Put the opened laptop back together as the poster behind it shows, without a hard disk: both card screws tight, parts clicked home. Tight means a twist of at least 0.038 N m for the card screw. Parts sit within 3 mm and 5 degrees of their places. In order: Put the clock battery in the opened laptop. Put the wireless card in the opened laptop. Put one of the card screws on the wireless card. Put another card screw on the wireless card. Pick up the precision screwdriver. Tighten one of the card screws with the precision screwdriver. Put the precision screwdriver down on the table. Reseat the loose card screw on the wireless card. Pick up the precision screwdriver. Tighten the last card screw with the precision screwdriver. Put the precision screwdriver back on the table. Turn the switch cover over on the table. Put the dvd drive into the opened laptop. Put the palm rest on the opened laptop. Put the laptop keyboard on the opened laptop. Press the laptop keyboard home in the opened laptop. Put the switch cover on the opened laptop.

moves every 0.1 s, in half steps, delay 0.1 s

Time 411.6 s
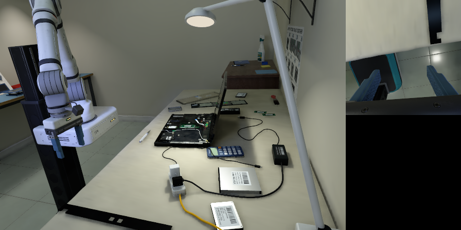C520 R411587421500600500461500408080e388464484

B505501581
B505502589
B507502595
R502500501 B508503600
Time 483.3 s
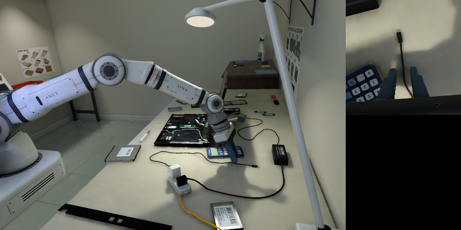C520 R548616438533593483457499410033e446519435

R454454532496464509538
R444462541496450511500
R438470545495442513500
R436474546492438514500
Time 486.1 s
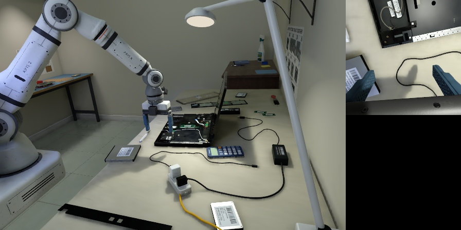C520 R470600474501600500592499461100e408475446

R391494482501526503500
R391494482501526503500
R393494483499526502500
R399494485499524502500
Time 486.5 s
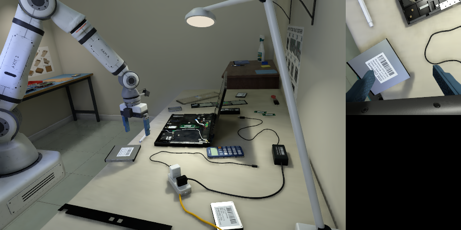C520 R450599471500600500584500446100e397468443

R411494486499522502500
R433496490500516500500
R458498493500510500500
R480500497
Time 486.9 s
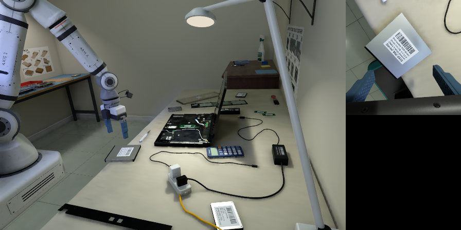C520 R431598468501600500574499433100e386463440

hold
hold
hold
R499500502
R497500507502504501500
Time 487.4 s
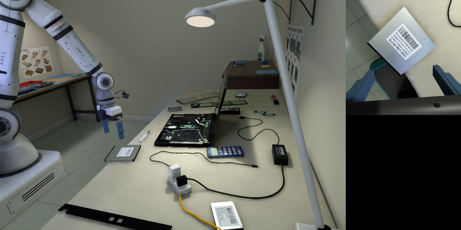C520 R429598467500600500573500432100e384462440

R497502520504508500500
R494506532509514499500
R491508546513520499500
R488510555516526497500
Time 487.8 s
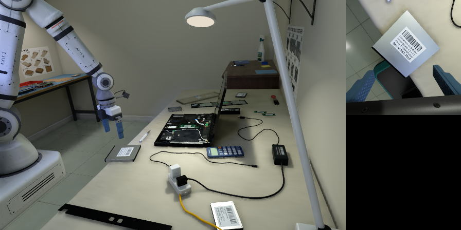C520 R428598471501600503569502427100e384462441

R486510565517532496500
R483510573519538496500
R481510578522544498500
R481510578523550496500
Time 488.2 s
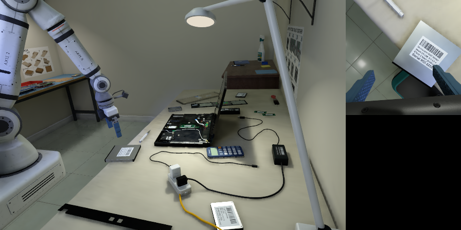C520 R424601487506598516547511412100e384464447

R482510577523556496500
R480510569522560498500
R479510561522564498500
R479510550521568495500
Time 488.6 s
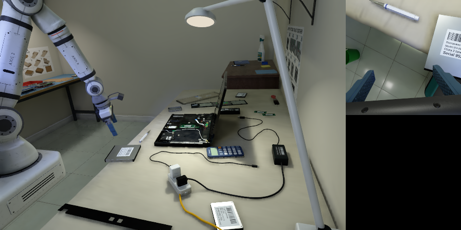C520 R421603501516595526513524404100e383465453

R480510537517572494500
R484512524516578491500
R498516506515584484500
R514516492514586473500
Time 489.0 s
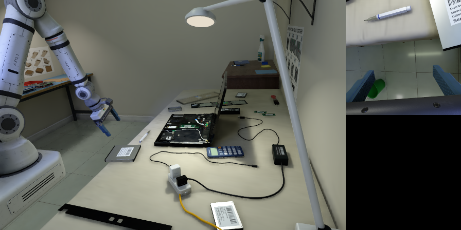C520 R417606509535590524464537414100e378468463

R525510479512582464500
R528500472512574457500
R523492468511566453500
R513484464513560449500
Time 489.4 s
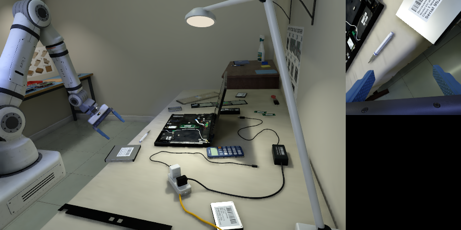C520 R422608504568574499434560456100e373477481

R503476463512552447500
R493470461512546447500
R486466465511540449500
R479464466508532450500
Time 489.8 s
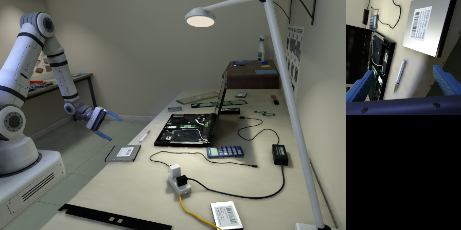C520 R423603497584549477447583483100e369484490

R475462471508526452500
R471464476506520455500
R471468481506516462500
R473472486504512467500
